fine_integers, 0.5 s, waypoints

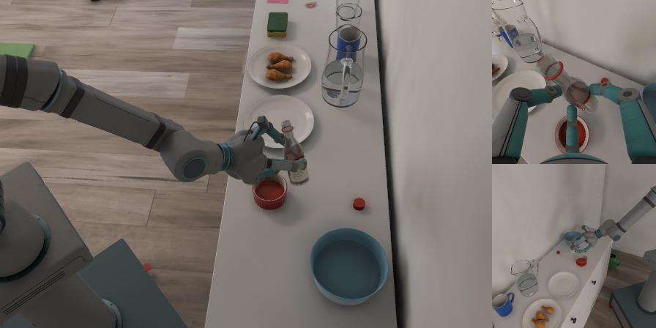R 639 -249 947, 82 -18 -55, -45 -79 -42, 47, tips 0 -32 177, 34 23 179, -25 9 176. Camera 190 -746 1868, 32 48 -81, 78 -62 -7
63939,-24900,94675,-24635,9571,-14104,4688,0,-3218,17739,3380,2299,17905,-2506,914,17569

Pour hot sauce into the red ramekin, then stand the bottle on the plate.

69705,-16941,95805,-21449,12994,-13553,3226,0,-2394,17424,1878,805,17205,-1604,1115,17269
